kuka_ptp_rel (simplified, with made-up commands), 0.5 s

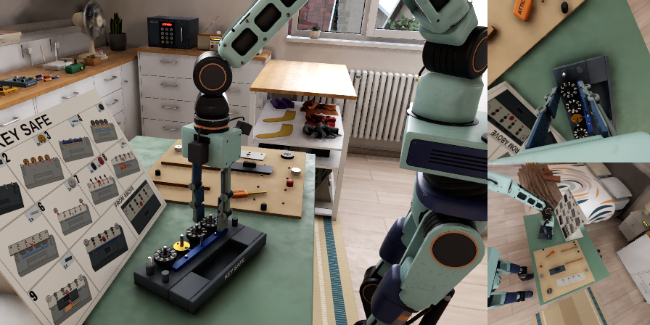R joints -56 50 -19 92 22 42 126, 427 370 59, 0 0 -100, -99 15 0, 45. Torso joints 438. Base. Camera 120 995 476, 33 -86 -40, -92 -38 5

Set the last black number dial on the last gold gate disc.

PTP_REL {A1 -0.04, A2 -4.74, A3 -1.15, A4 2.57, A5 -1.32, A6 2.16, A7 -0.92}
GRIP(45.2)
